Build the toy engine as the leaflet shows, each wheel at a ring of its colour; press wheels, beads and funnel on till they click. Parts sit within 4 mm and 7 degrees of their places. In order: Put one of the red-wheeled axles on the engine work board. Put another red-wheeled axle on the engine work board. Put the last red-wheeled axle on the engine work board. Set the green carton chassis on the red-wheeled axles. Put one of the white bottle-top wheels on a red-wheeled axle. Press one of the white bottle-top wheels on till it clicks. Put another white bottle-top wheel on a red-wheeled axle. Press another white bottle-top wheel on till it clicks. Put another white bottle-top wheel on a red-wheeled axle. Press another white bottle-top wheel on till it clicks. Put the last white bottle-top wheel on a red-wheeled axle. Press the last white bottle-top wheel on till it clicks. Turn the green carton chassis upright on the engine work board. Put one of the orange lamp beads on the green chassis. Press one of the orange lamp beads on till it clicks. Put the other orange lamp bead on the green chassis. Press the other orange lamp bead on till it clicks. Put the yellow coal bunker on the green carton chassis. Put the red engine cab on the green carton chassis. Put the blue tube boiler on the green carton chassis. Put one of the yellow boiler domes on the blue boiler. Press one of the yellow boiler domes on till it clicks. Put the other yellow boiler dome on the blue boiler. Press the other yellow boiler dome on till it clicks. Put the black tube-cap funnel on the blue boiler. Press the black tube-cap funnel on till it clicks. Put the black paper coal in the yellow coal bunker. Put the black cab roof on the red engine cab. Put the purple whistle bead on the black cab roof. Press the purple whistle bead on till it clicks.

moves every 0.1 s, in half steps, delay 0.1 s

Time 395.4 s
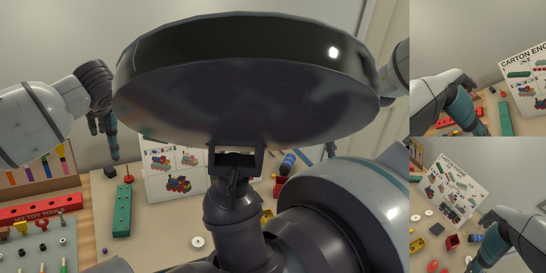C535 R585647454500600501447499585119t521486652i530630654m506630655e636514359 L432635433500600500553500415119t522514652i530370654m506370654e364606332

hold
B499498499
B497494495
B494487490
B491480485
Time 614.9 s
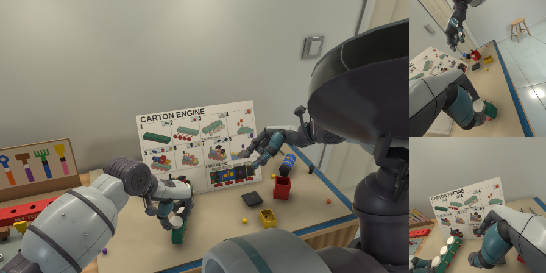C535 R539657446430566473483521596034t522520654i521595655m509555592e694622413 L481686408500600502423501436018t521470653i523416655m509446591e403650297

Lm500500496
Lm500500496
Lm500500496
L500496500
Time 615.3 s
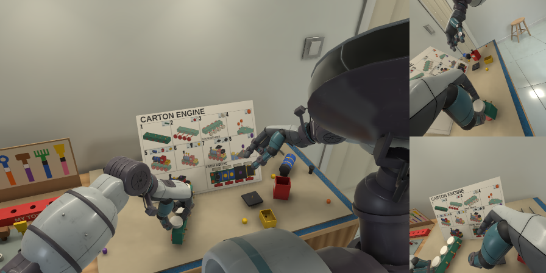C535 R539657446430566473483521596034t522520654i521595655m509555592e694622413 L481686408500600502423501436018t522469653i523416655m509446586e403650297

L500490500m500500496
L500490500
hold
Lm500499498
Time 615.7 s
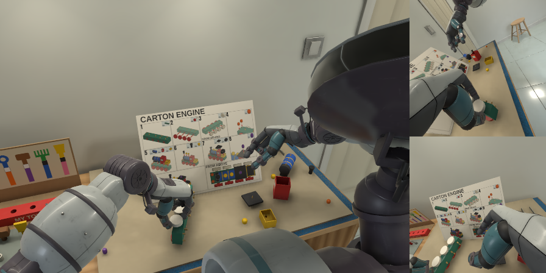C535 R539657446430566473483521596034t522520654i521595655m509555592e694622413 L481685408500600502423501436018t522469653i523416655m509446581e403649297

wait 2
Lm500499499
L500498500
L500496500
L500494500
hold
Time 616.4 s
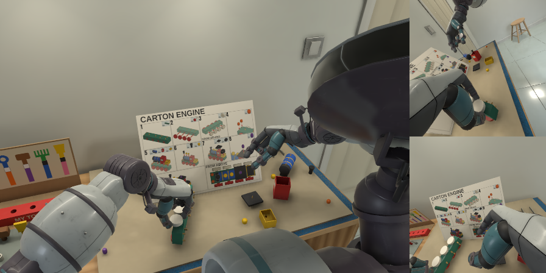C535 R539657446430566473483521596034t522520654i521595655m509555592e694622413 L481684408500600502423501436019t522469653i523416655m509445579e403649297

hold
hold
L500496500
L500492500
L500492500
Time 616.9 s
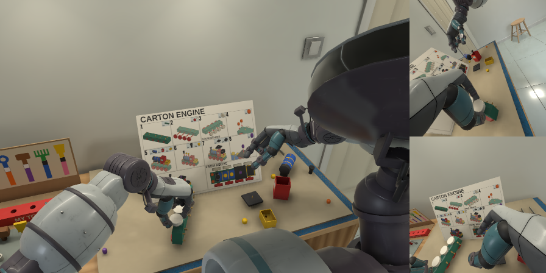C535 R539657446430566473483521596034t522520654i521595655m509555592e694622413 L481683408500600502423501436019t522469653i523416655m509445579e403649297

L500494500
L500494500
hold
hold
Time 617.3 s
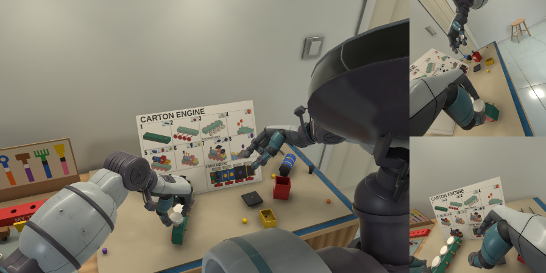C535 R539657446430566473483521596034t522520654i521595655m509555592e694622413 L481682408500600502423501436019t522469653i523416655m509445579e403649298

hold
L502502499
L502504499
L503506501
L501506502
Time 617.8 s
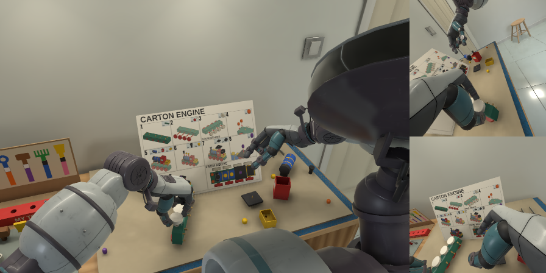C535 R539657446430566473483521596034t522520654i521595655m509555592e694622413 L481682408500600502423501436019t522469653i523416655m509445579e403649298

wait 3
L499500498
L499502498498500501500
L500504500
L500508500
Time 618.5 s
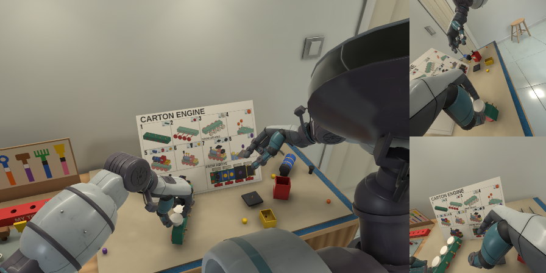C535 R539657446430566473483521596034t522520654i521595655m509555592e694622413 L481683408500600501423500436019t522469653i523416655m509445579e403649298

L500510500
L500510500
L500508500
L500508500
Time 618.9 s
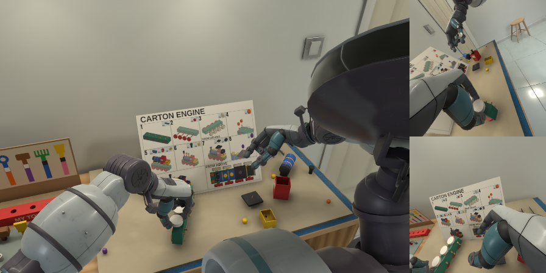C535 R539657446430566473483521596034t522520654i521595655m509555592e694622413 L481685408500600501423500436019t522469653i523416655m509445579e403650298

hold
L500502500
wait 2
Lt500497499i500504499
Lt500501500i500501500
Li500499500
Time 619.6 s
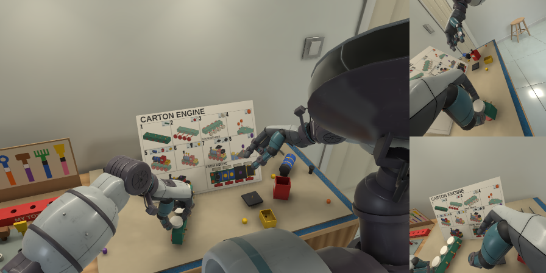C535 R539657446430566473483521596034t522520654i521595655m509555592e694622413 L481686408500600501423500436020t521470653i523416655m509445579e403650297

hold
Lt500501500i500499500
Li500499500
Lt500502500i500498500
hold
Li500498500m500501503
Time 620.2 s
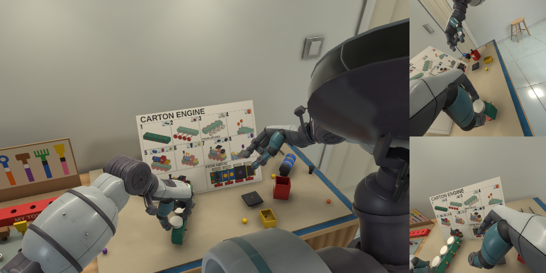C535 R539657446430566473483521596034t522520654i521595655m509555592e694622413 L481686408500600501423500436023t521472653i522413655m509445579e403650297

Lm500500507
L500498500m500500507
L500492500m500500508
L500482500m500500507
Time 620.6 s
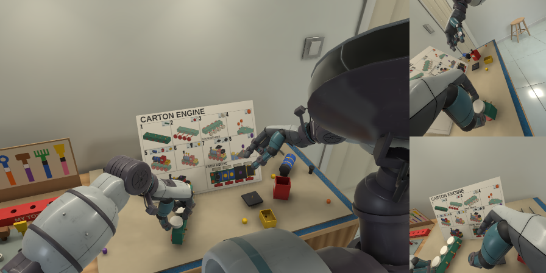C535 R539657446430566473483521596034t522520654i521595655m509555592e694622413 L481685408500600501423500436024t521473653i522411655m509445587e403650297

L498472501m500501506
L498474501m500500503
hold
Lm500500501
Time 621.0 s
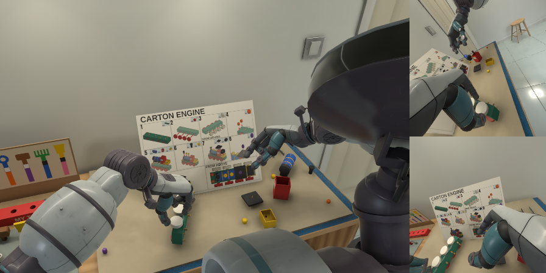C535 R539657446430566473483521596034t522520654i521595655m509555592e694622413 L481681408500600501423500436024t521473653i522411655m509446592e403648298

L499500498
hold
L500500500t500497500i500503500
Lt500496500i500505500
Lt500496500i500505500
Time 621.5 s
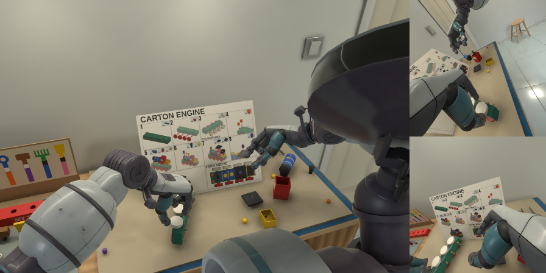C535 R539657446430566473483521596034t522520654i521595655m509555592e694622413 L481681408500600501423500436022t521472653i523413655m509446593e403648298

Lt500496500i500505500
Lt500497500i501505500
Lt500497500i501505500
Lt500497500i501505500
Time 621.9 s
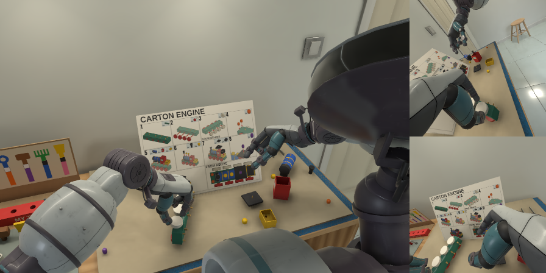C535 R539657446430566473483521596034t522520654i521595655m509555592e694622413 L481681408500600501423500436014t521467653i523419655m509446593e403648298

Lt500496500i500505500
Li500505500
Lt500496500i500505500
Lt500496500i501505500
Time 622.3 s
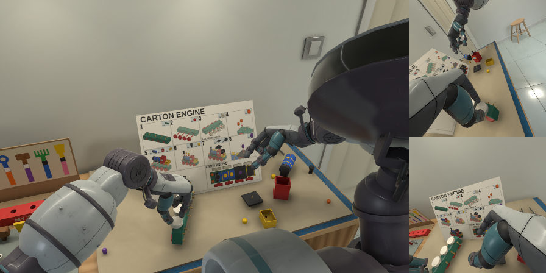C535 R539657446430566473483521596034t522520654i521595655m509555592e694622413 L481681408500600501423500436008t522463653i524425655m509446593e403648298

Lt500496500i501505500
Lt500496500i501505500
Lt499496500i500505500
Lt499496500i500505500
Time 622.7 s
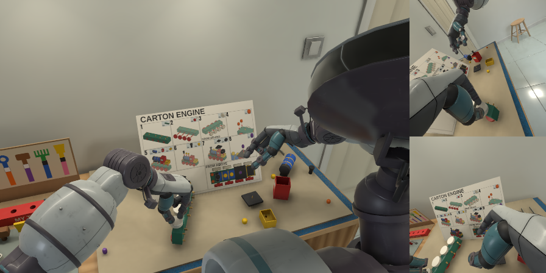C535 R539657446430566473483521596034t522520654i521595655m509555592e694622413 L481681408500600501423500436000t522458653i525431655m509446593e403648298

Lt500496500
Lt500496500
Lt500496500
Lt500496500i500501500
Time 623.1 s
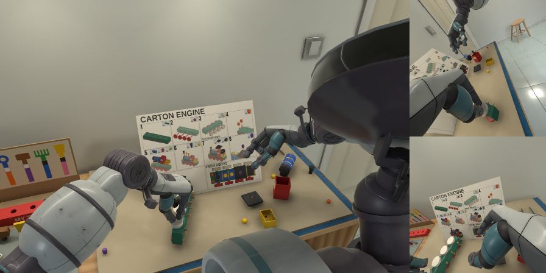C535 R539657446430566473483521596034t522520654i521595655m509555592e694622413 L481681408500600501423500436000t521454653i525435655m509446593e403648298

Lt500495500
Lt500499500i500502500
L500502500t501493498i502508498m500500498
L500504500t501496499i501505499m500500496
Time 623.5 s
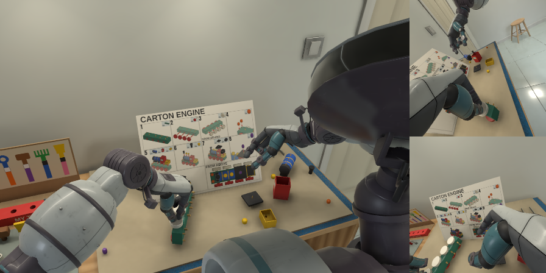C535 R539657446430566473483521596034t522520654i521595655m509555592e694622413 L481681408500600501423500436000t521452654i525435655m509446593e403648298

hold
L500506500t500496499m500500496
L500510500t500497499i500501500m500500498
L500514500m500500501
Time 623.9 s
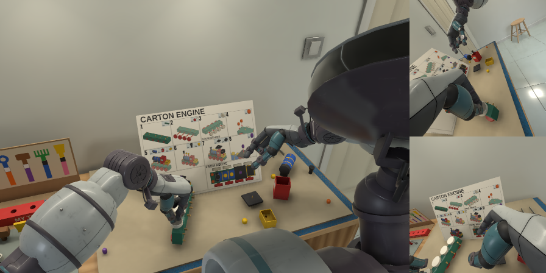C535 R539657446430566473483521596034t522520654i521595655m509555592e694622413 L481682408500600501423500436000t521452654i525436655m509446588e403649298

L500518500t500494498i500503499
L500526500t502481494i503517494m499500500e499500494
L498534501t503472489i505526488m500500496
L498536501t503474490i504525489
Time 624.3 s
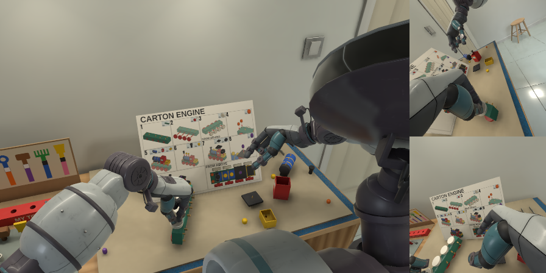C535 R539657446430566473483521596034t522520654i521595655m509555592e694622413 L481683407500600502423501436000t521450653i526437655m508446588e402648298

L498542501t502489496i501510496m500500496
L497544502t503479492i503519492m500500497
Li503521491m500500497
L497536502498500501500t503474490i503525489m500500497
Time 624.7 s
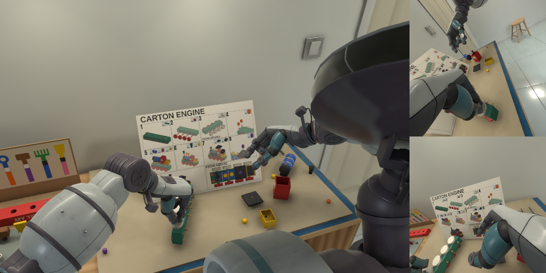C535 R539657446430566473483521596034t522520654i521595655m509555592e694622413 L481683408500600502423501436000t521450653i529438655m509446583e403649298

L497522499
L497508502t503482494i500516493m500499497
L496494505t503501501i499498501m500500502
L497488502t504499500i500499500m500500506
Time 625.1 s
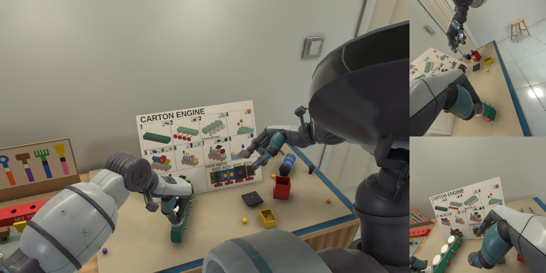C535 R539657446430566473483521596034t522520654i521595655m509555592e694622413 L481683408499600501423500436000t518450653i525436655m509445581e402648298

Lt504488496i502511496
Lt503497499i500501499
Lt502498500i499498501m500500503
Lm500500504
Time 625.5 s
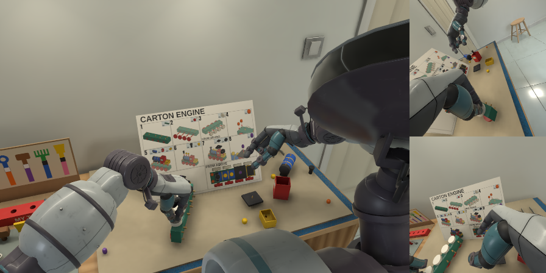C535 R539657446430566473483521596034t522520654i521595655m509555592e694622413 L481681407499600501423500436000t519452654i526438654m509446587e402648298

Lm500500504
Li500499500m500500503
Lm500500502
hold
Lm500500501
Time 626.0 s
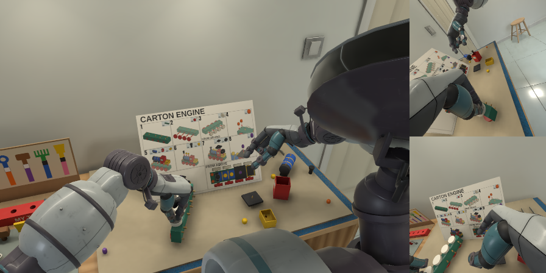C535 R539657446430566473483521596034t522520654i521595655m509555592e694622413 L481681408499600501423500436000t519452654i525437655m508446592e402648298

L500500500m500500501
hold
Li500498501
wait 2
Lt502496499i500502500
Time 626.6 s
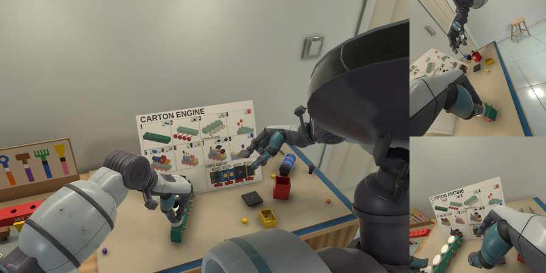C535 R539657446430566473483521596034t522520654i521595655m509555592e694622413 L481681407499600501423500436000t519451654i525434655m508446593e402648298

Li500503499m500500499
Lm500500498
Lt502499500i500500499
Lt502499499i500498500m501500500
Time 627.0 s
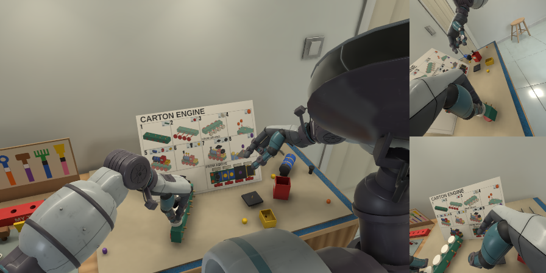C535 R539657446430566473483521596034t522520654i521595655m509555592e694622413 L481681408499600501423500436000t519452654i525436655m508446591e402648298

Lm500500501
hold
Li500498500
Lt502496499
hold
hold
Lt501496499
hold
hold
Lt501497499m500500499
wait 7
Li500497501m500500499
hold
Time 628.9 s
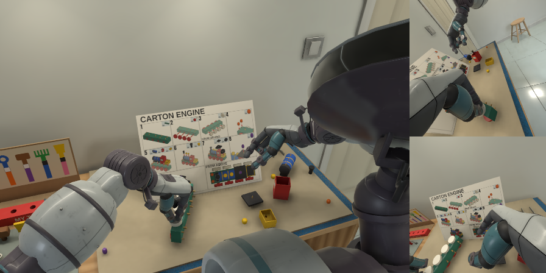C535 R539657446430566473483521596034t522520654i521595655m509555592e694622413 L481681408499600501423500436000t519453653i526438654m509446591e402648298

hold
Lt501496498i500500499m500500499
Lt501498499i500499500
Lt501509500i499487501m500500501
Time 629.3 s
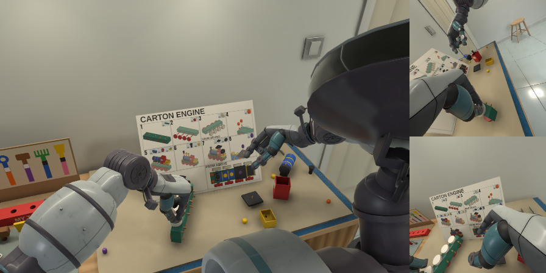C535 R539657446430566473483521596034t522520654i521595655m509555592e694622413 L481681408499600501423500436000t520452653i526435655m509446590e402648298

Lt501520500i498475501m500500503
Lt501522500i497473501
Li497483499
Lt500507500i498494499
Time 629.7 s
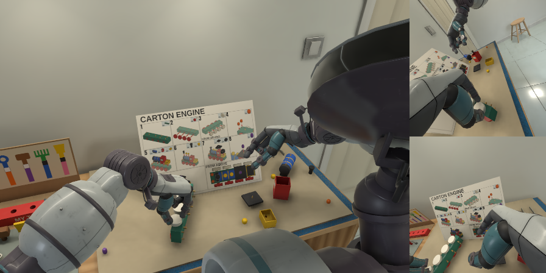C535 R539657446430566473483521596034t522520654i521595655m509555592e694622413 L481681408499600501423500436017t521468653i524416656m509446592e402648298

Lt500501501
hold
L498502504
L496504509i500501500
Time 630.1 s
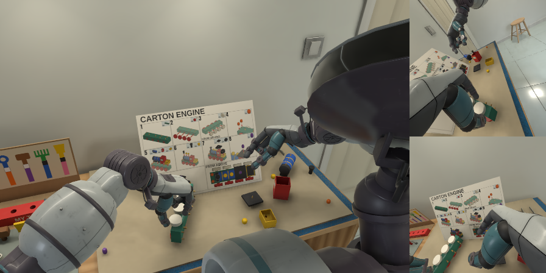C535 R539657446430566473483521596034t522520654i521595655m509555592e694622413 L481681408499600501423500436026t521475653i523410655m509446593e402648298

L495508512t501499500
L497514506
L499518503
L500520500
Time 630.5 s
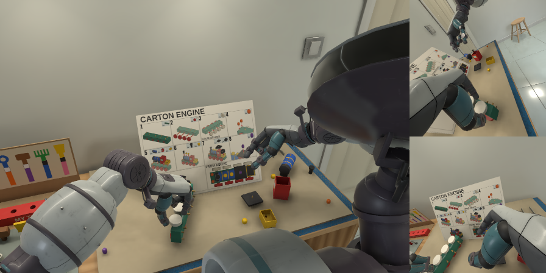C535 R539657446430566473483521596034t522520654i521595655m509555592e694622413 L480683409499600501423500436025t521474654i523410655m509446593e403649299

L500516500
hold
hold
hold
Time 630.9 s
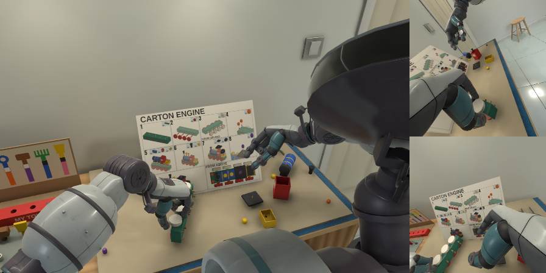C535 R539657446430566473483521596034t522520654i521595655m509555592e694622413 L480686409499600501423500436025t521474654i523410655m509446593e403650298

Lt500496500i500505500
Lt500494500i500507500
Lt500494500i500507500
Lt500498500i500502500
Lt500496499i501505499m500500499
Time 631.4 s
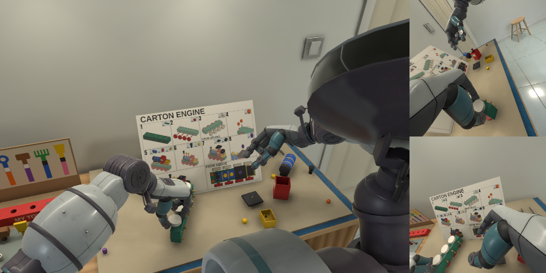C535 R539657446430566473483521596034t522520654i521595655m509555592e694622413 L480686409499600501423500436019t522470654i522415656m509446593e403650298

Lt500493498i501509498m500500496
Lt500492498
Lt500491498i501509498m500500496
Lm500500496
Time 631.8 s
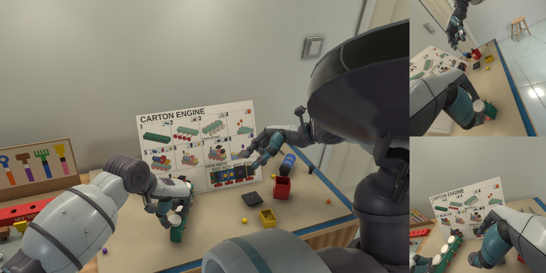C535 R539657446430566473483521596034t522520654i521595655m509555592e694622413 L480686409499600501423500436018t521469653i523416655m509446589e403650298

Lm500500496
L500496500m500500496
L500492500
L500490500t501492498i501509498m500500496
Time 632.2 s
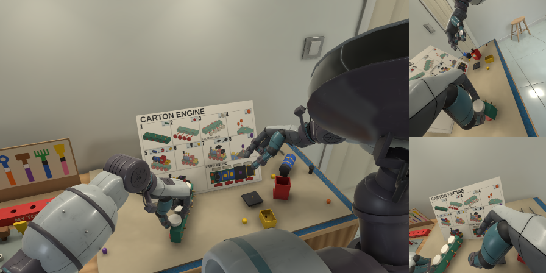C535 R539657446430566473483521596034t522520654i521595655m509555592e694622413 L480686409499600501423500436018t521469653i523416655m509445584e403650298

hold
Lm500500496
hold
Lm500499498
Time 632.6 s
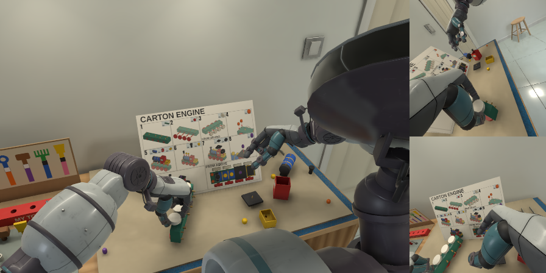C535 R539657446430566473483521596034t522520654i521595655m509555592e694622413 L480685409499600501423500436018t521470653i523416655m509445580e403649299

hold
L500498500
L500496500
L500494500
hold
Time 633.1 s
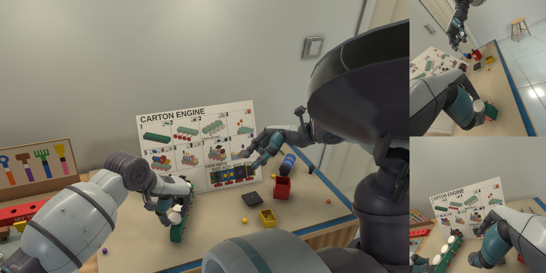C535 R539657446430566473483521596034t522520654i521595655m509555592e694622413 L480684409499600501423500436019t521470653i523416655m509444579e403649299

L500498500
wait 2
L500496500t502491499
L500494500
L500492500
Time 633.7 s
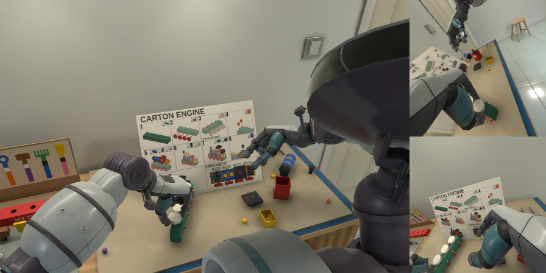C535 R539657446430566473483521596034t522520654i521595655m509555592e694622413 L480683409499600501423500436019t521470653i523416655m509444579e403649299

L500494500
L500494500
hold
hold
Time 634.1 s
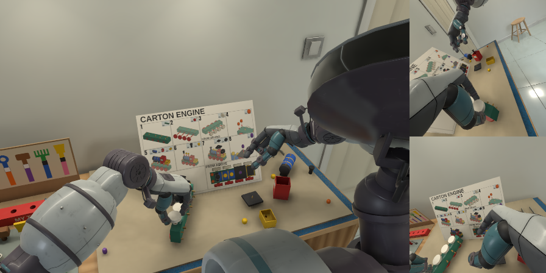C535 R539657446430566473483521596034t522520654i521595655m509555592e694622413 L480682409499600501423500436019t522470653i523416655m509444579e403649299

hold
L500502500
L500504500
L502506499
L502506499
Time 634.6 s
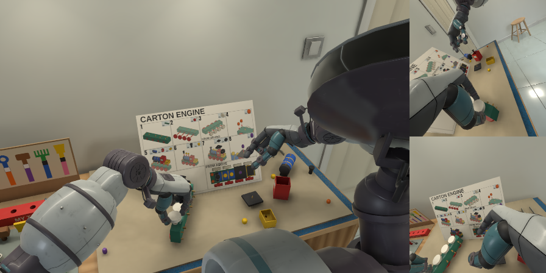C535 R539657446430566473483521596034t522520654i521595655m509555592e694622413 L480682409499600501423500436019t522470653i523416655m509444579e403649299

L500508500
L498508501
L500508500
L500510500
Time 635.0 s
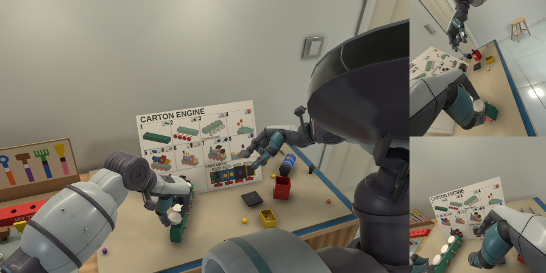C535 R539657446430566473483521596034t522520654i521595655m509555592e694622413 L480684409499600501423500436019t522470653i523416655m509444579e403649299

L500510500
L500510500
hold
hold
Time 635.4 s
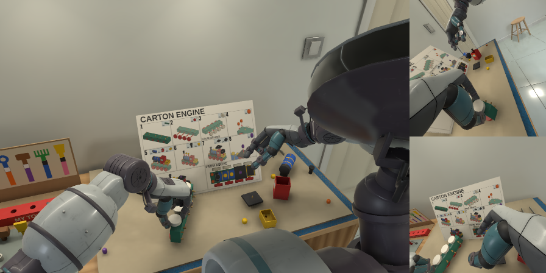C535 R539657446430566473483521596034t522520654i521595655m509555592e694622413 L480686409499600501423500436019t522470653i523416655m509444579e403650298

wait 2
Lt500496499i500504499
Lt501500500i500501500
Lt500501500i500499500
hold
Lt500501500i500499500
Lt500501500i500499500
Lt500504500i499496500
hold
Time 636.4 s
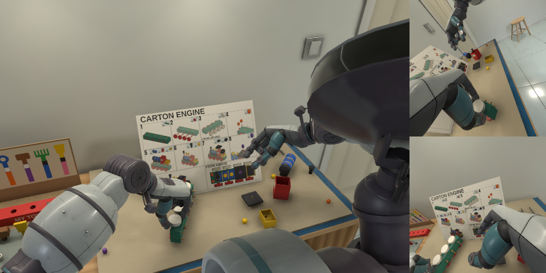C535 R539657446430566473483521596034t522520654i521595655m509555592e694622413 L480686409499600501423500436022t522472653i522414655m509444579e403650298

Lt500502500m500501503
Lm500500507
L500498500t500499500m500500507
L500492500m500500508
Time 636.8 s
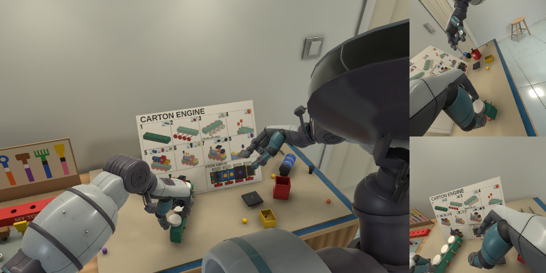C535 R539657446430566473483521596034t522520654i521595655m509555592e694622413 L480686409499600501423500436026t522474653i522411655m509445583e403650298

L500482500m500500503
L497472499m500500503
L497474499m500500503
L499486498
